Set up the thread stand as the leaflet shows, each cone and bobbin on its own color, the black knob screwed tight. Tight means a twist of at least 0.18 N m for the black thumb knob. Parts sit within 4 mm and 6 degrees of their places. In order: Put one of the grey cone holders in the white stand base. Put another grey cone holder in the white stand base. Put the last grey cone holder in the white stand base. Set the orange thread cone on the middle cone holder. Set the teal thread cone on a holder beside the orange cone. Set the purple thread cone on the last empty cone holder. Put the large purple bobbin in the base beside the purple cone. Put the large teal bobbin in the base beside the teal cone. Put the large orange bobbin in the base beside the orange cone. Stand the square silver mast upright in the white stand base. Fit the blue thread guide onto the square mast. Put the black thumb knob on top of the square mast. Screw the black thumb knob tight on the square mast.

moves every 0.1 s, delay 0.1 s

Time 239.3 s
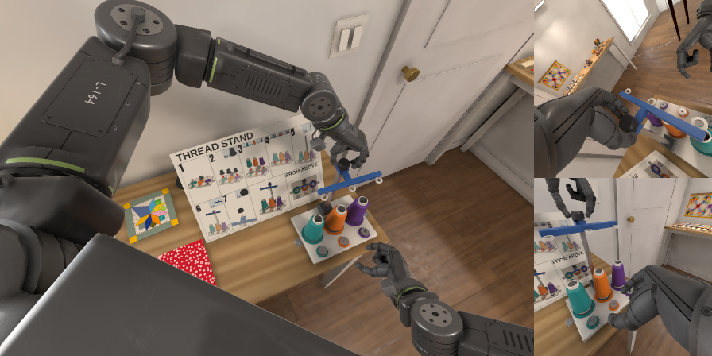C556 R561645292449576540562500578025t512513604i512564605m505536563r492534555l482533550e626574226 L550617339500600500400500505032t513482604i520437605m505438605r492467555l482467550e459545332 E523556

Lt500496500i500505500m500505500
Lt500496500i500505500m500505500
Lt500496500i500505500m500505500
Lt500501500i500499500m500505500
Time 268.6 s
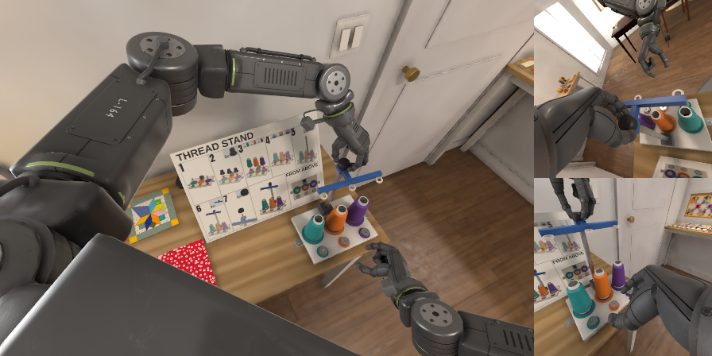C557 R561645291449576540562500578025t512513604i512564605m505536563r492534555l482533550e626574226 L550617340498600502422497562024t514478604i520441605m505443605r492466548l482465543e467555331 E523556

Lt500502500i500498500m500498500r500501500
Li500498500m500497500
Lt500502500i500497500m500497500
Lt500503500m500497500r500500501l500500501
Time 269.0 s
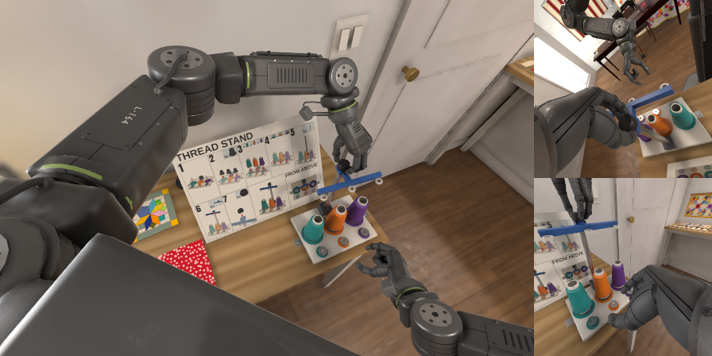C557 R561645291449576540562500578025t512513604i512564605m505536563r492534555l482533550e626574226 L550617339500600500438500578028t514481604i520439605m505440605r492466548l482465543e471558330 E523556

Lt499503500r500500503
Lr500501503l500501505
Lt499502500m500499500r500500505l500501503
Lr500500504
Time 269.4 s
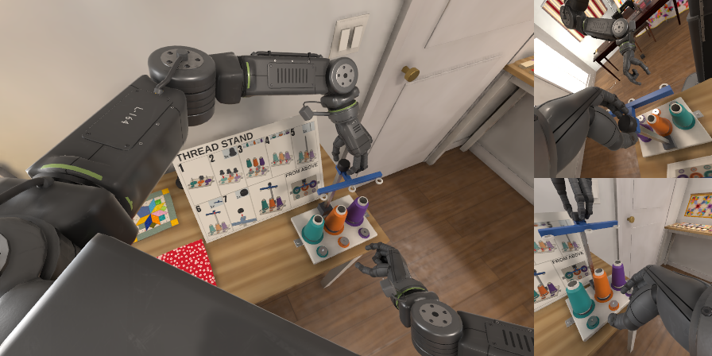C557 R561645291449576540562500578025t512513604i512564605m505536563r492534555l482533550e626574226 L550617339500600500438500578033t513483604i520437605m505438605r492467551l482466546e471558330 E523556

Ll500500501
Lr500500502l501501502
hold
Lr500500501l500500501
Lr500500501l500500501
Ll500500501
L499499500500490500500t500503500i500497500m500497500
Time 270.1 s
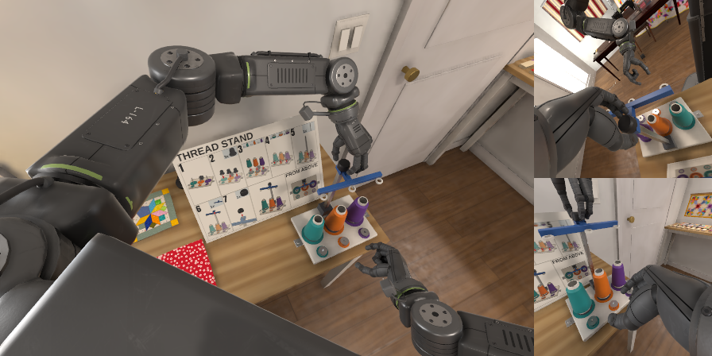C557 R561645291449576540562500578025t512513604i512564605m505536563r492534555l482533550e626574226 L550617339500600500438500578035t513484604i520437605m505437605r492466555l482467549e471558330 E523556

L499499500500468500500e476490505
L499500500500446501500
Re500500501 L498499499501431500500e465459506
L498499498500430499500e482440501
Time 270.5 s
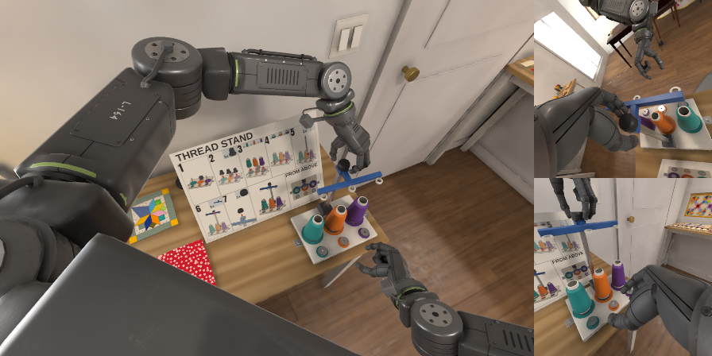C557 R561645291449576540562500578025t512513604i512564605m505536563r492534555l482533550e625574226 L550618340498600501416498554040t513487604i520435605m505434605r492466556l482467550e466556331 E523556

L499497497500440497500
L499497496499452496500
L498498496498460497500e523446488
L497499497498461499500e512476494
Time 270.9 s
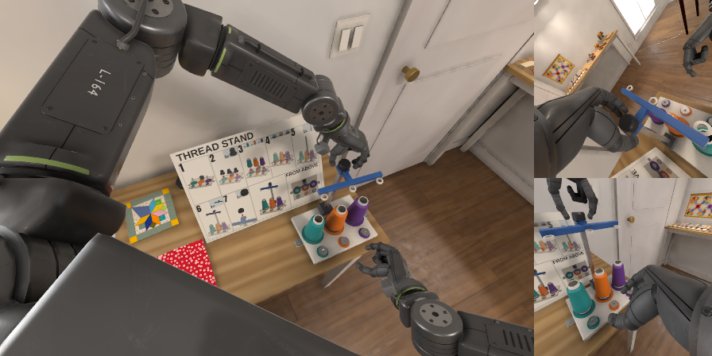C556 R561645292449576540562500578025t512513604i512564605m505536563r492534555l482533550e626574226 L551618340499600502400499494040t513487604i520434605m505434605r492466556l482467550e464537331 E523556

L497500497498452500500
L499499499500439499500t500497500i500503500m500502500
L500497502502428498500i500501500m500501500e514525503
L501496502503426497500t500492500i500504500m500503500r500500498l500500499
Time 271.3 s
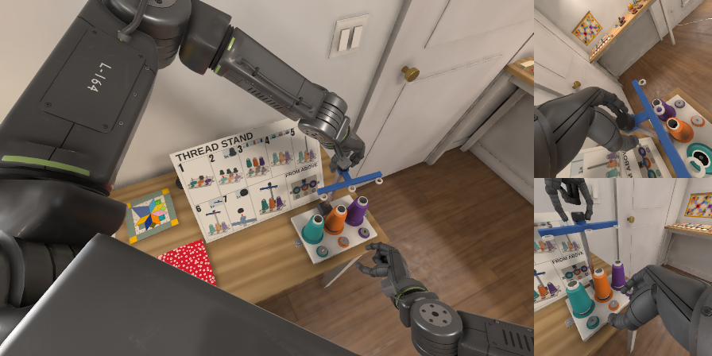C557 R561645291449576540562500578025t512513604i512564605m505536563r492534555l482533550e626574226 L550618339497600498421497439037t513485604i520436605m505435605r492466556l482467550e467536330 E523556

L502496501503443497500t499500500i500501500m500500501r500499500l500500501
L501497499t500496500i500503500m500502500l501500500
Lt500502500i500501500r500500501l500500501
Lt500498500i500503500m500503500
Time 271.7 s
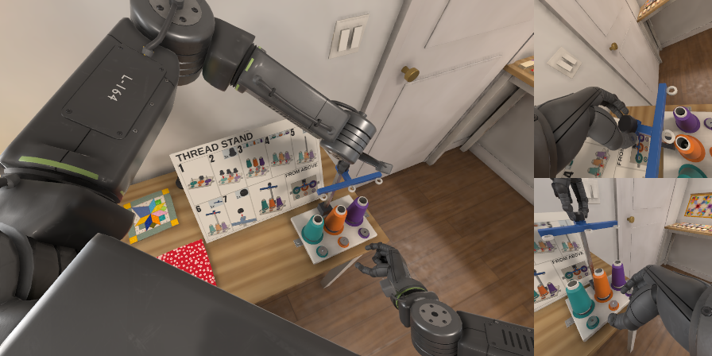C556 R561645292449576540562500578025t512513604i512564605m505536563r492534555l482533550e625574227 L550618339500600500457500410032t513482604i520438605m505436605r492466555l482467550e472539330 E523556

L498499500500498500500t500496500i500505500m500505500
Li500505500e503498499
Lt500496500i500505500m500505500
Lt500501500i500501500m500505500
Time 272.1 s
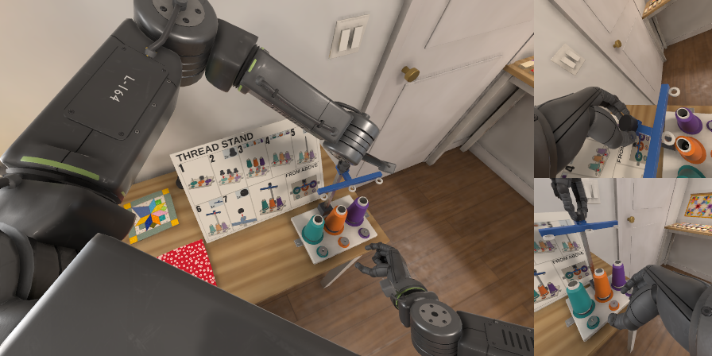C556 R561645291449576540562500578025t512513604i512564605m505536563r492534555l482533550e626574226 L550617339500600500460500408026t513480604i520442606m505441605r492466556l482467550e474539330 E523556

Lm500505500
Lt500497500i500502500m500501500
Lt500491498i499505499m500501499r500500499l501500499
L498500499500504500500t500490498r500500497l501500498
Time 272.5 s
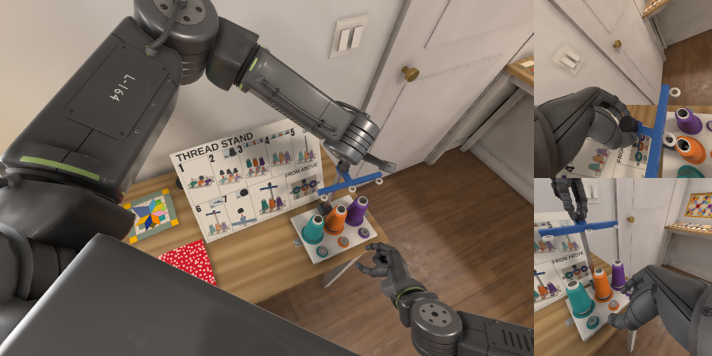C556 R561645292449576540562500578025t512513604i512564605m505536563r492534555l482533550e626574226 L550617339500600500460500408025t513482605i520443606m505444606r492466556l482467550e474539330 E523556

L498500499500523500500t500492499
L498500499500545500500t501492499m500503499l500500498e473494504
L498500499500563500500i500505499m500504499r500500498l500500498
L497500499499571500500t501489497i500506498r500500498e474489502
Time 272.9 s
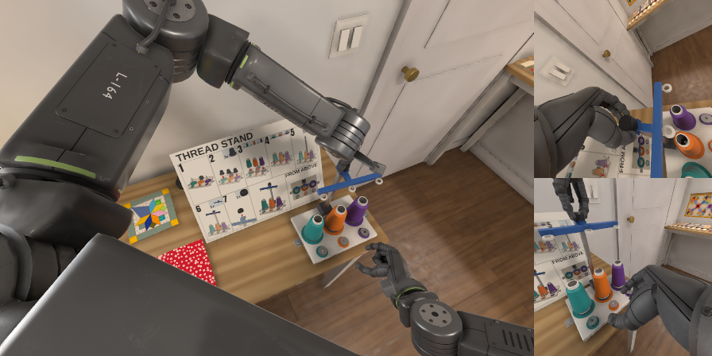C556 R561645292449576540562500578025t512513604i512564605m505536563r492534555l482533550e625574227 L550618339499600500439499421024t513480605i520443606m505443605r492466553l482467548e470538331 E523556

L497500499500566499500t500488497i499507498m500505498r500500498l501499498
L499499501500557498500r500500498l501499498e491496500
L501498503501549497500r500500498
L502499503501546498500r500500498l500500498
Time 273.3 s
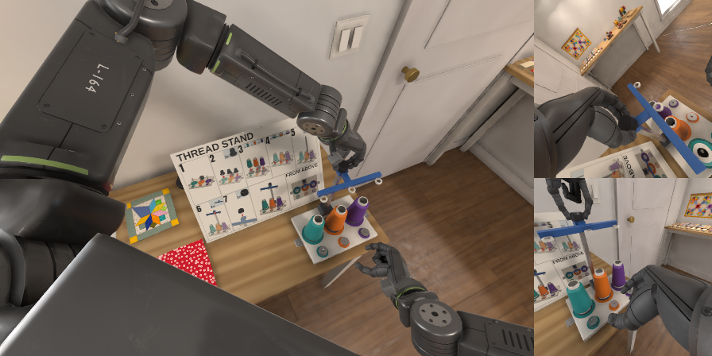C556 R561645292449576540562500578025t512513604i512564605m505536563r492534555l482533550e626574227 L550618339497600499403497477023t513479604i520443605m505444605r492466550l483466546e465534331 E523556

L500499501500552498500
L498499500499560498500
L497499499498569498500m500504499r499499499l500499499e518555498
L498499498498572498500t499490498i500506499m500503499r500499499
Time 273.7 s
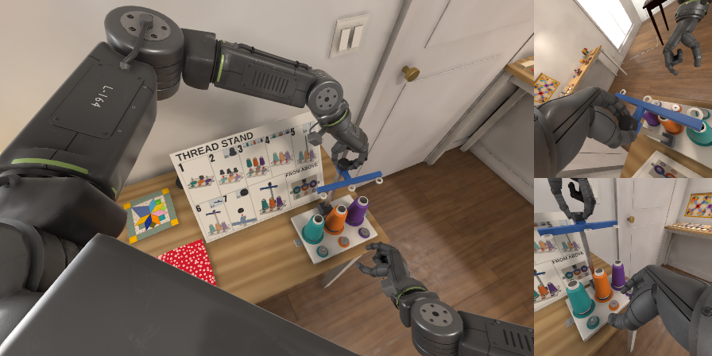C556 R561645292449576540562500578025t512513604i512564605m505536563r492534555l482533550e626574226 L550617340497600502404497529023t513479604i520443605m505444605r492466549l482467544e461547332 E523556

L500498497498557498500t500496500i500502500m500501500l500500499
L500498496498536498500t500501500i500499500m500499500r500501501l500501501
Lt500501500r500501501l500501501
L498499498t500502500i499498500m500498500
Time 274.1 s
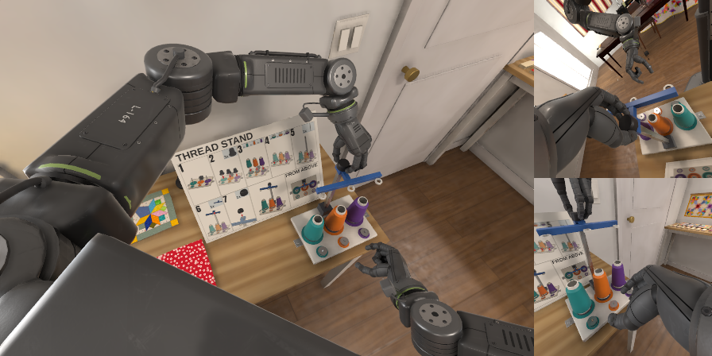C557 R561645291449576540562500578025t512513604i512564605m505536563r492534555l482533550e625574226 L550617339500600500435500576025t514480605i520442606m505443605r492466549l482466544e470558331 E523556

Lt499502500i500498500m500498500
L498499500500501500500t500504500i500496500m500496500
hold
Lt500502500i500497500r500500502l500500501
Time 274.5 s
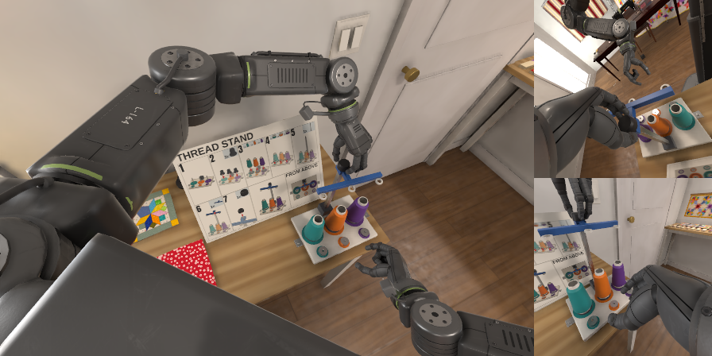C556 R561645291449576540562500578025t512513604i512564605m505536563r492534555l482533550e626574226 L550617339500600500438500578031t514483605i520439606m505439605r492467549l482467544e471558330 E523556

Lt499501500m500498500r500500503l501501502
Ll500501504
hold
Lr500500502
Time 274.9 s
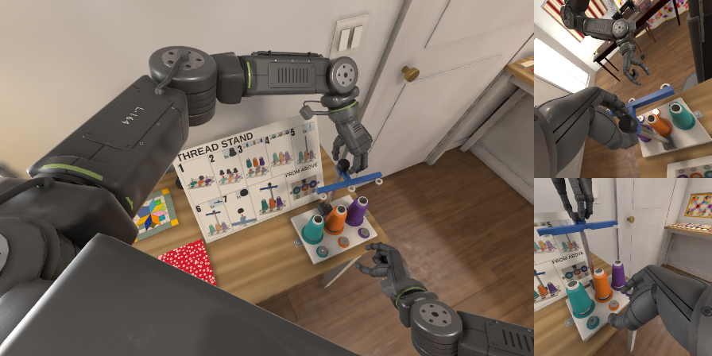C557 R561645291449576540562500578025t512513604i512564605m505536563r492534555l482533550e626574226 L550617339500600500438500578035t513485605i520437606m505437605r492467552l482468548e472558330 E523556

Ll500500502
Lr500500502
hold
Lr500500502
L499500499500497500500t500501500i500498500m500498500
L499500499501479500500t500502500i500497500m500497500e484493504
L499500499501457500500
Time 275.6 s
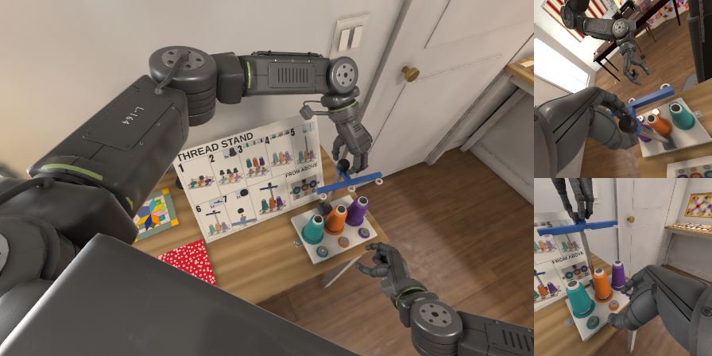C557 R561645291449576540562500578025t512513604i512564605m505536563r492534555l482533550e626574226 L550617339500600500437500577036t513485605i520436606m505436605r492467555l482468550e471558331 E523556

L498500500501437500500e461467507
L498499498500429499500
L498498497499435498500e493435498
L499497496499447497500
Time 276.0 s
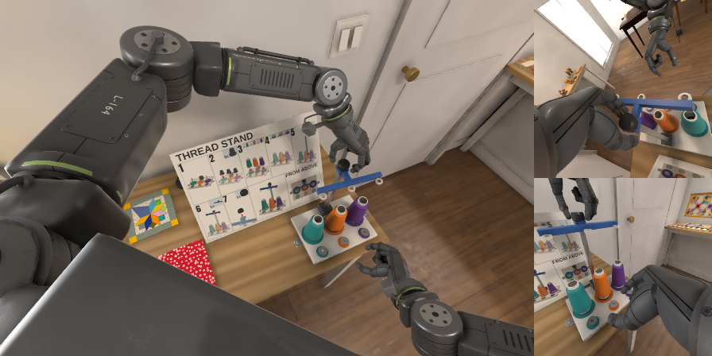C557 R561645291449576540562500578025t512513604i512564605m505536563r492534555l482533550e626574226 L550618340497600502407497537040t513487605i520434606m505434605r492467555l482468550e462551332 E523556

L499497497499458497500e528431485
L498498498499464498500e525452487
L497499497499462499500
L497500497499451500500
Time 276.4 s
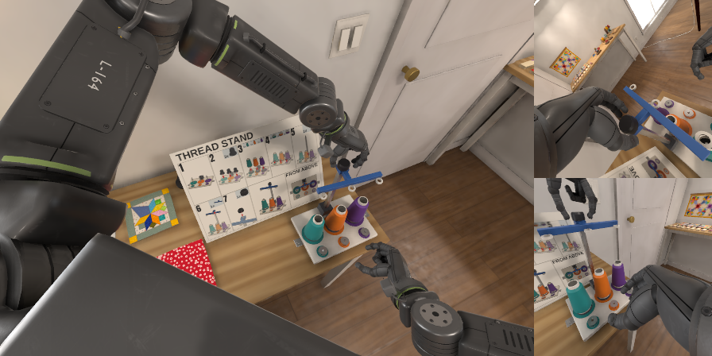C556 R561645292449576540562500578025t512513604i512564605m505536563r492534555l482533550e626574226 L550617340499600501401499486040t513487605i520434606m505434605r492467555l482468550e467530329 E523556

L498499500500437499500t500497500i500504500m500504500e501527506
L500497503502427498500t500494499i500502500m500502500
L501496503503429497500t500498500i500501500m500501500e530519498
L502496500503448498500t500498500i500501500m500501500
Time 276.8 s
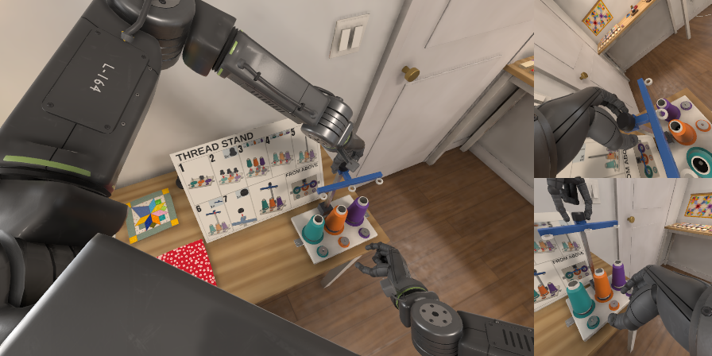C557 R561645291449576540562500578025t512513604i512564605m505536563r492534555l482533550e626574226 L550618339497600498424497436035t513485605i520437606m505436605r492467555l482468550e468534330 E523556

L501497499t500501500m500502500
L499498499501486499500m500502500
Lt500496500i500504500m500503500
Lt500495500i500506500m500505500
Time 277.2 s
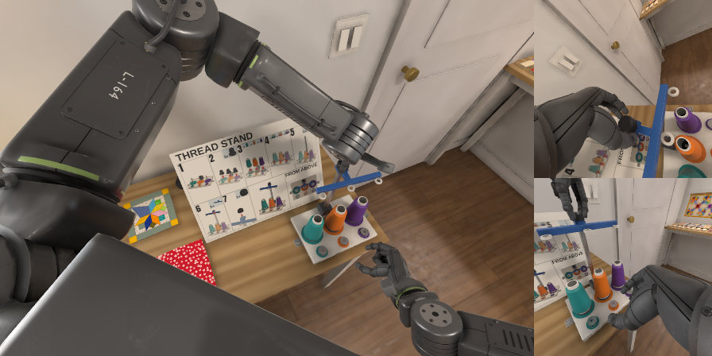C556 R561645292449576540562500578025t512513604i512564605m505536563r492534555l482533550e625574227 L550617339500600500459500409033t513484605i520437606m505438605r492467555l482468550e474537330 E523556

L498500500500500500500
Lt500495500i500506500m500505500
Lt500499500i500501500m500501500
Lt500494499i500503499m500501499
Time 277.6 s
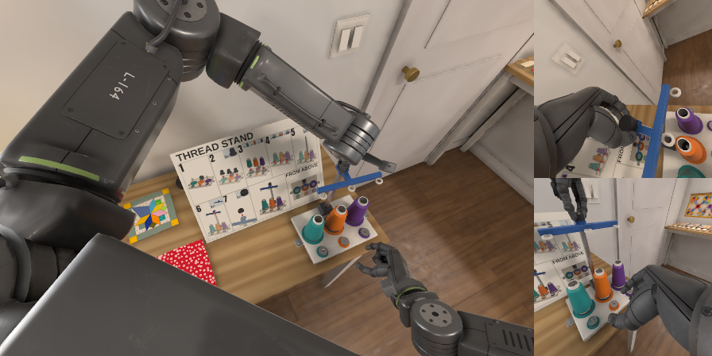C556 R561645292449576540562500578025t512513604i512564605m505536563r492534555l482533550e626574226 L550617339500600500460500408025t513480605i520443606m505442605r492467555l482468550e474537329 E523556

Lt501489497i499504498m500503498r500500498l501499498
Lt501487496i499506498m500505498
L499499499500507500500t501488497r500500497
L499499499500527500500i499507499m500506499l500500498
L499499499500549500500r500500498e472493504
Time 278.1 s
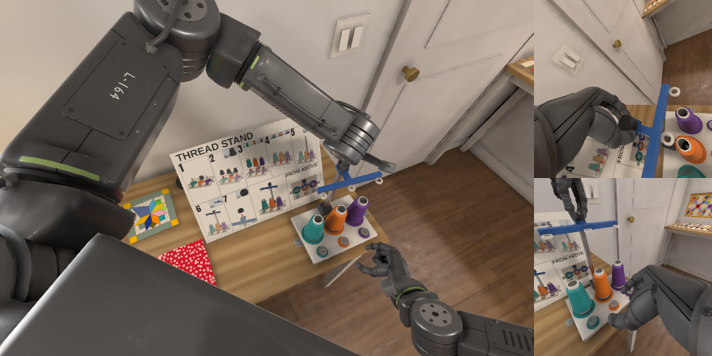C556 R561645292449576540562500578025t512513604i512564605m505536563r492534555l482533550e626574226 L550617339500600500459500409024t513479604i520442605m505442605r492467553l483467548e474537329 E523556

L498500499499565500500r500500498l500500498
L497500499499570500500e477487501
L497499499499563499500t499488497r500500498l500499498
L499499501500553498500e492499501
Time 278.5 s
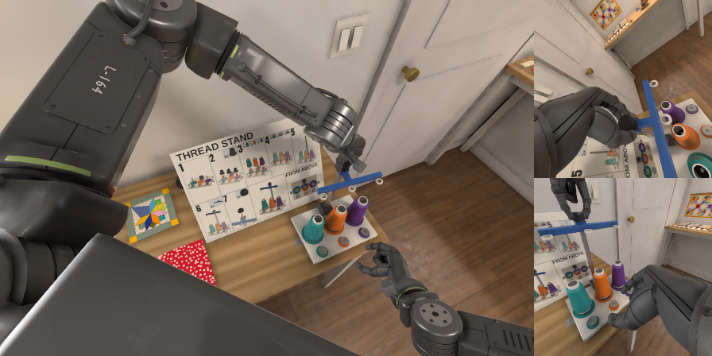C556 R561645292449576540562500578025t512513604i512564605m505536563r492534555l482533550e626574226 L550617339497600499412497452023t514479604i520443605m505443605r492467551l482467546e466533330 E523556

L501499502501545497500r500500498l500499498
L501499502501543497500
L500499501500549498500
L498499500499558499500r499499499l500499499
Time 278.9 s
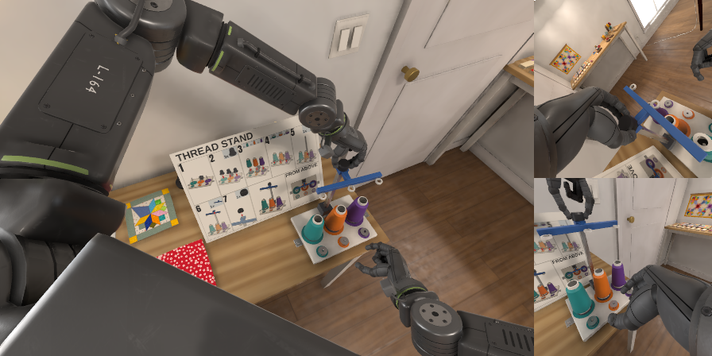C556 R561645292449576540562500578025t512513604i512564605m505536563r492534555l482533550e625574226 L550617339498600501400498499023t513479604i520443606m505443605r492467549l482466544e461541332 E523556

L497499499499567499500
L498499498498573499500t499490498i500506499m500504499
L499499497498559498500t500496499i500502499m500502499r501500500e539528493
L499499496498539498500t500501500i500499500m500499500r501501501l500501500
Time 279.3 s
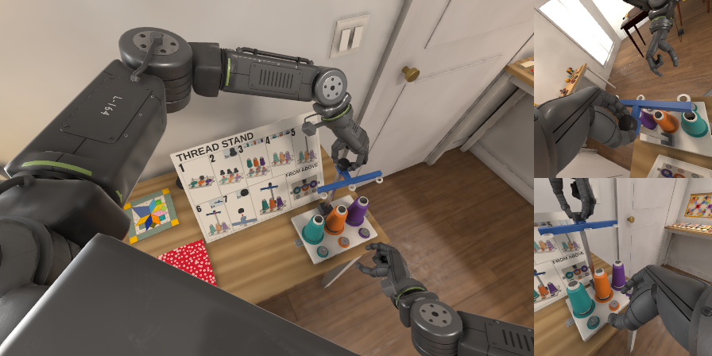C557 R561645291449576540562500578025t512513604i512564605m505536563r492534555l482533550e626574226 L550617340498600502421498561024t513479604i520443606m505443605r491466548l482465543e468557331 E523556

L499499497t500501500
Lt500501500i500498500m500498500
Lt499502500i500498500m500497500
Lt499504500i500496500m500496500
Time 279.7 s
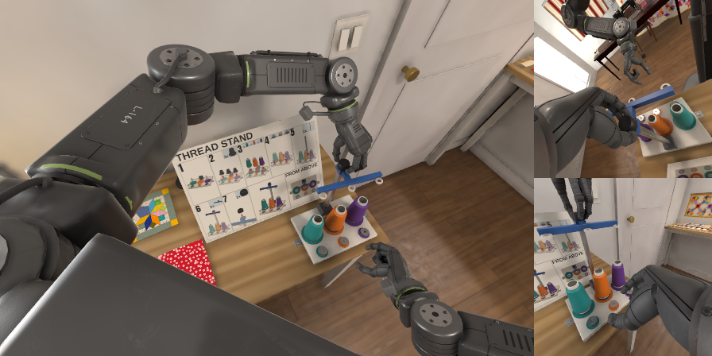C556 R561645291449576540562500578025t512513604i512564605m505536563r492534555l482533550e626574226 L550617339500600500438500578027t514481605i520441606m505441605r492467549l482466543e471558330 E523556

Li500496500l500500501
Lr499500503l501501503
Lm500499500l500501502
Ll501501505
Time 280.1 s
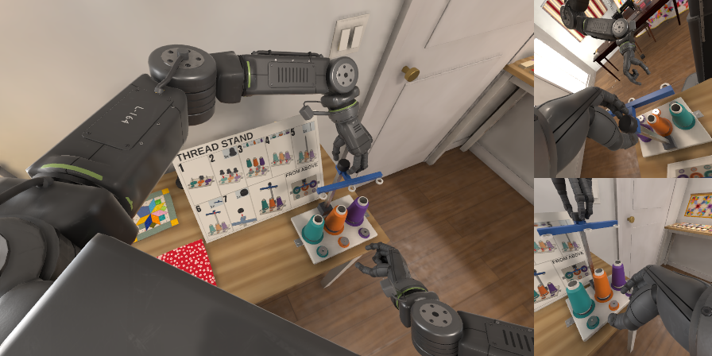C557 R561645291449576540562500578025t512513604i512564605m505536563r492534555l482533550e626574226 L550617339500600500438500578035t513485605i520437606m505437605r492467550l482466545e471558330 E523556

Lr500499503
Lr500499503l500500503
Lr500499503
Lr500500502l500500501
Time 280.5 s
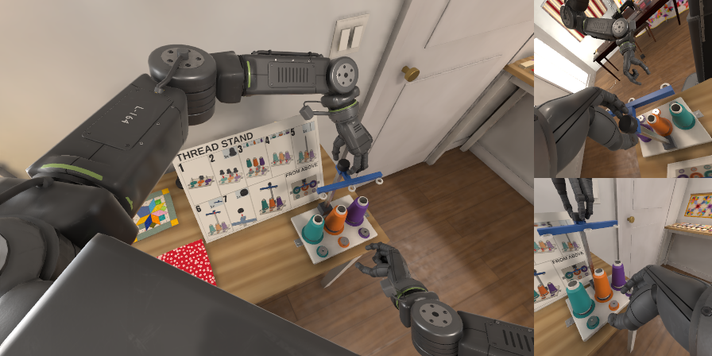C557 R561645291449576540562500578025t512513604i512564605m505536563r492534555l482533550e626574226 L550617339500600500438500578035t513485605i520437606m506437605r492466554l482467549e472558330 E523556

hold
hold
L498499499500477500500t500503500i500497500m500497500
L498500500500454500500e464485506
L498499500501434500500
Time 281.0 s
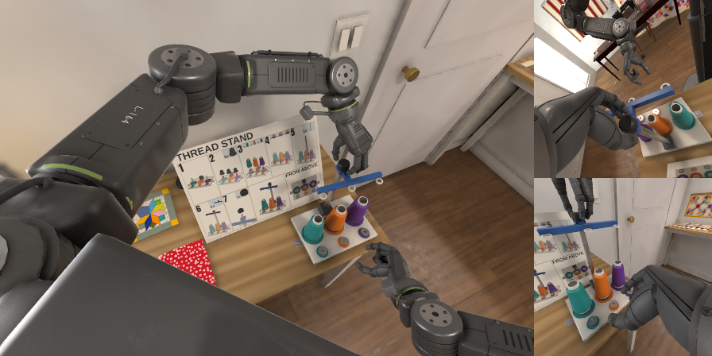C557 R561645291449576540562500578025t512513604i512564605m505536563r492534555l482533550e626574226 L550617339500600500435500576036t513485605i520436606m506437605r492466555l482467550e471558331 E523556

L499499498500428499500e473446503
L499498497500435498500
L500497496499447497500
L499497497499457497500e525437487
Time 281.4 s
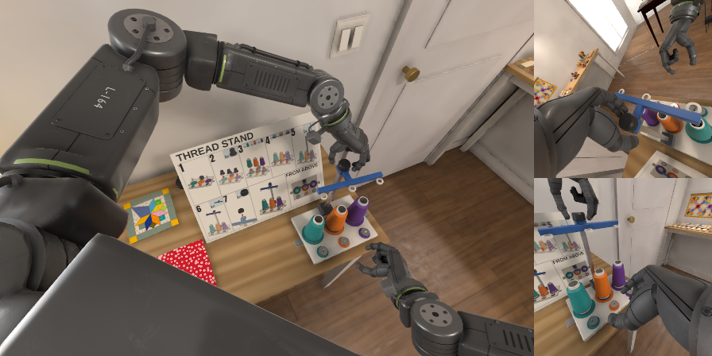C557 R561645291449576540562500578025t512513604i512564605m505536563r492534555l482533550e626574226 L551618340497600502402497518041t513488605i520434606m506434605r492466555l482467550e462545332 E523556

L498498497498462498500e518462491
L497499497498456499500
L497499498499444499500t500498500i500501500
L499498500501432498500m500501500
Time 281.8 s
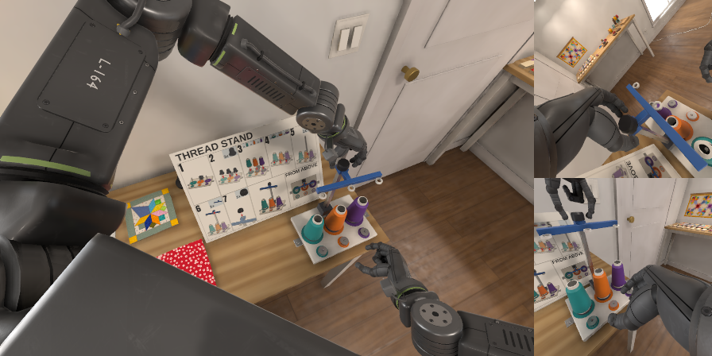C556 R561645292449576540562500578025t512513604i512564605m505536563r492534555l482533550e625574227 L549618339497600499405497468041t513488605i520434606m506434605r492466555l482467550e466532330 E523556

L501496502503424498500t500493499i500503499m500503499r500500499e525523500
L502496502503435497500t500497500i500503500m500503500r500499500e531516497
L501497500502456498500t500497500i500502500m500501500
Lt500494499i500504500m500503500r500500499l500500499
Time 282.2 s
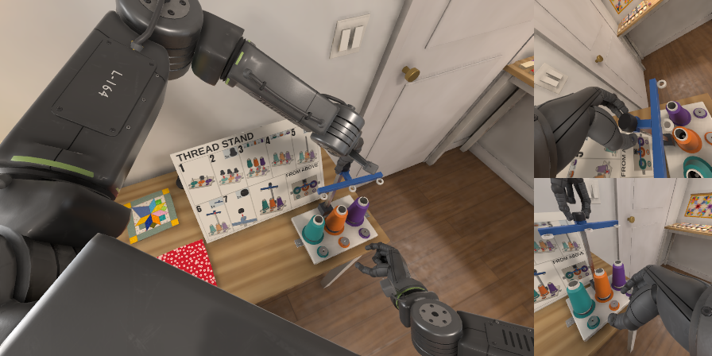C557 R561645291449576540562500578025t512513604i512564605m505536563r492534555l482533550e626574226 L550618339499600499443498418034t513483604i520436605m505436605r492466555l482467550e471538330 E523556

L498499499501491500500t500499500i500501500m500501500r500501500l500500501
Lt500495499i500503499m500503499r500500499l500500499
Lt500498500i500504500m500504500r500500501l500500501
hold
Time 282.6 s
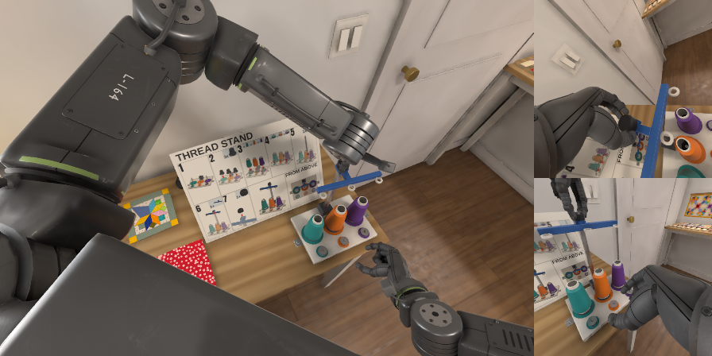C556 R561645292449576540562500578025t512513604i512564605m505536563r492534555l482533550e626574226 L550617339500600500460500408029t513480604i520439605m505438605r492466555l482467550e474538330 E523556

Lt500503501i500499501m500504501
Li500498500m500504500
Lt500499500i500501500m499500500
Lt500493498i500504499m500500499r500500499l500500499
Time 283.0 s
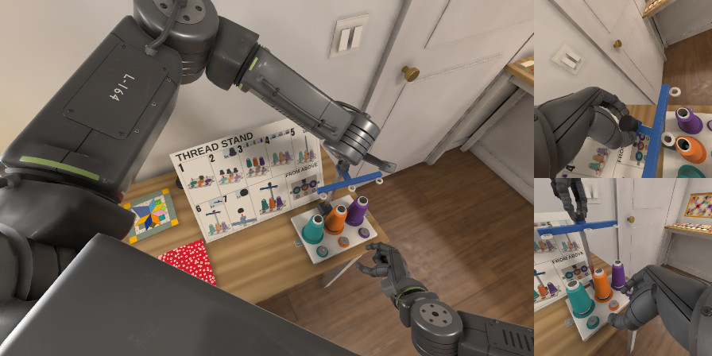C556 R561645292449576540562500578025t512513604i512564605m505536563r492534555l482533550e626574226 L550617339500600500460500408028t513482605i520440606m505442605r492466556l482467550e474538330 E523556

Lt500491498i500505499r500500497l501500498
L499500500500514500500t500495499m500502499
L499500499500537500500m500504499l501500498e477497504
L499500499499558500500t501495499i499504499r500500498l500500498
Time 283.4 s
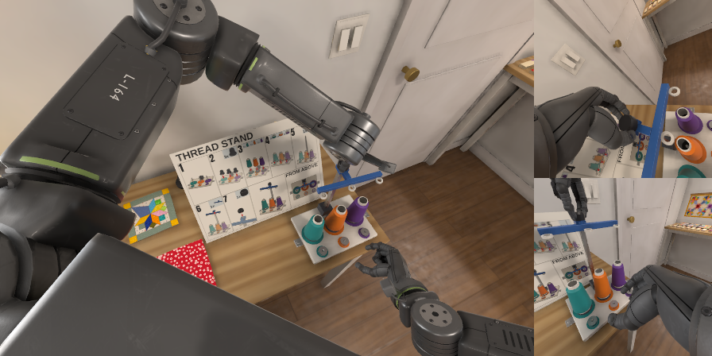C556 R561645292449576540562500578025t512513604i512564605m505536563r492534555l482533550e626574226 L550617339500600500455500411025t513479604i520442605m505442605r492466553l483467548e472538330 E523556

L497500499499571500500t500493499r500500498l500500498e474482501
L497499499499569499500t500492498i499505499m500503499r500500498l500500498
L498498501500559498500t499490498m500503499r500500498l500500498e498479496
L501498502501548497500i499505499m500504499r500500498e493502501
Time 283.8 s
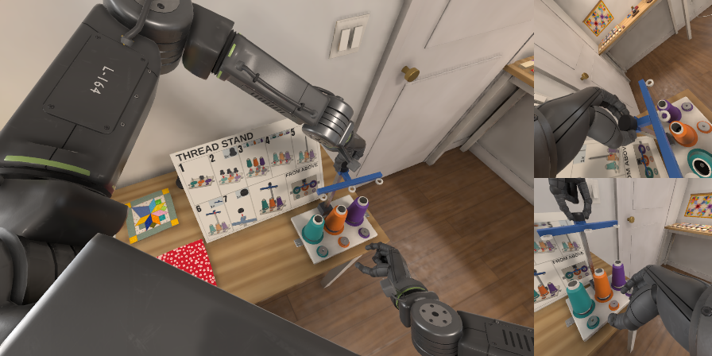C556 R561645292449576540562500578025t512513604i512564605m505536563r492534555l482533550e626574226 L550618339497600499413497451024t514479604i520442605m505443604r492466551l482467546e466534330 E523556

L502498503501541497500r500500498l500499498e481532507
L501498502501543498500r500499498e475560510
L498499501500553499500t498493498i500505499m500503499
L497499500499565499500t499491498i500506499m500504499l500499499
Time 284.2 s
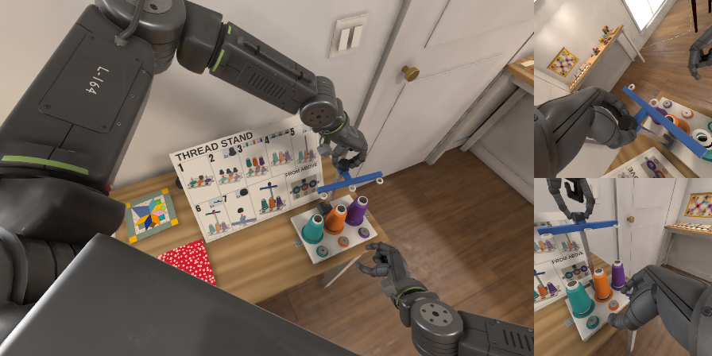C556 R561645292449576540562500578025t512513604i512564605m505536563r492534555l482533550e625574226 L550617339498600501400498497023t514479604i520442605m505443604r492466549l482466544e462538332 E523556

L497499499498573498500r499499499
L499498497498570497500t499494499i499503500m500502500r500499499e541534493
L500498496498550497500t500499500i499500500m500501500r500501500l500501500
Lt500501500i500499500m500499500r500501501
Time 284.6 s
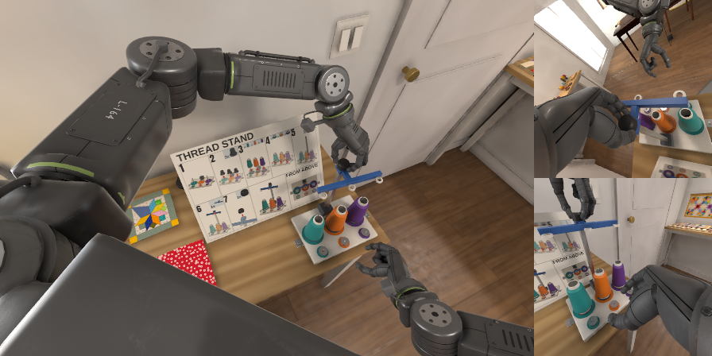C557 R561645291449576540562500578025t512513604i512564605m505536563r492534555l482533550e626574226 L550618340498600501420498560023t514479604i520442605m505443605r492465548l482465543e466557331 E523556

Lt500502500i500498500m500498500
Lt499502500i500498500m500497500
Lt500502500i500497500m500497500
L498499500500501500500t500502500i500498500l500500501
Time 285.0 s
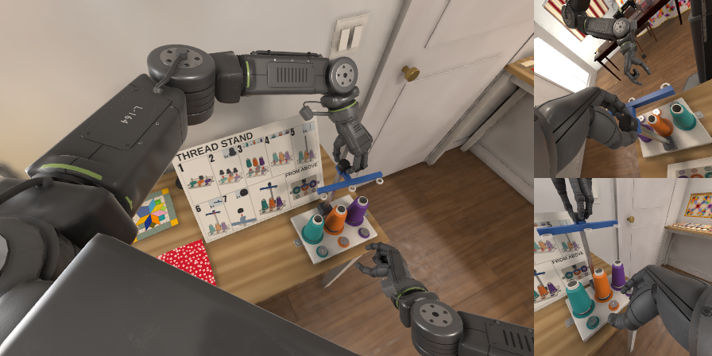C557 R561645291449576540562500578025t512513604i512564605m505536563r492534555l482533550e626574226 L550617339500600500437500578028t514481604i520440605m505441605r492466548l482466544e471558330 E523556

Lt499502500m500498500r500500502
Lt499502500i500499500m500498500r500499504l501501504
Lr500500504
Li500499500
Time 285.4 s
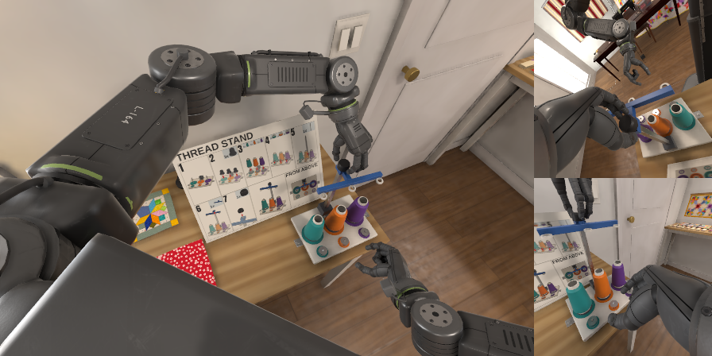C557 R561645291449576540562500578025t512513604i512564605m505536563r492534555l482533550e626574226 L550617339500600500438500578032t513483604i520438605m505438605r492466550l482467545e471558330 E523556

Lr500500502
Lr500500502l500500502
hold
Lr500500502
Ll500500501
hold
L499500499
hold
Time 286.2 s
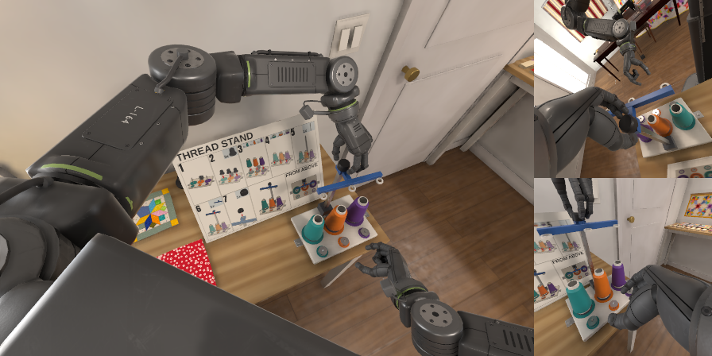C557 R561645291449576540562500578025t512513604i512564605m505536563r492534555l482533550e626574226 L550617339500600500438500578034t513484604i520437605m505437605r492466555l482467550e471558330 E523556

L499501499501491500500t499504500i500497500m500497500
L499501499501470501500e476491504
L498501500501448501500
Re500499502 L498500500501432500500e464461506
L498499498500430498500e481442502
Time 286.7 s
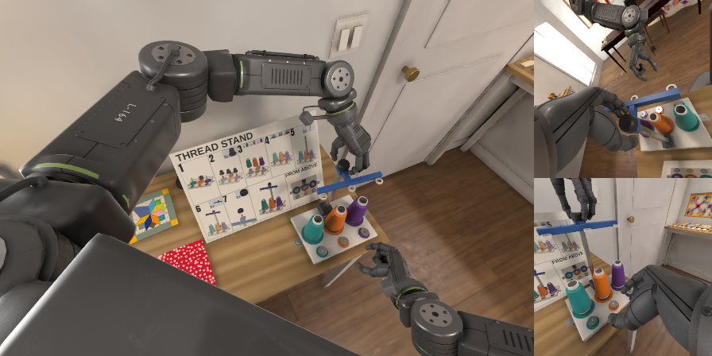C557 R561645291449576540562500578025t512513604i512564605m505536563r492534555l482533550e625574226 L550618340498600501417497555040t512487604i520434605m505434605r492466555l482467550e463554332 E523556

L499497497499440497500
L499497496499452496500e521428489
L499498497498462498500e531436484
L498498497498466499500e523460488
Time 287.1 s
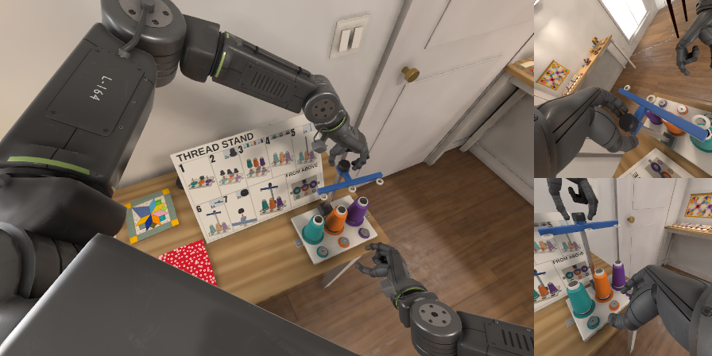C556 R561645291449576540562500578025t512513604i512564605m505536563r492534555l482533550e626574227 L551618340499600501400499496040t512488604i520434605m505434605r492466555l482467550e466533330 E523556

L497499497498460500500e500501500
L497499498500447499500
L498498501501433498500t500498500i500501500
L500496504503425498500t501494500i500503500m500502500r500500499e520529502
